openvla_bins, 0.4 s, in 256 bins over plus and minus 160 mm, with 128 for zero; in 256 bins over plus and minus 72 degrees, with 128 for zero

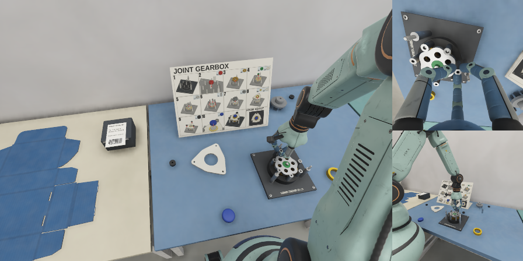R 319 77 708, 0 61 79, 18 -78 60, 9, tips 0 -11 146, 11 6 146, -11 6 146. Base. Camera 700, 0 -60 -80

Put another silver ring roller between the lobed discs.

128 132 132 128 128 128 0 128 128 128 128 128 128 128 128 128 128 128 128
